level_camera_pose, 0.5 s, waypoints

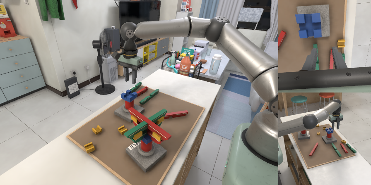R -38 348 679, 0 100 0, -83 0 56, 34. Camera 1283, 1 53 85, 100 -1 0
R491587420500600500417500556034

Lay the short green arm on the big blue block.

R493604455500600499413500550034
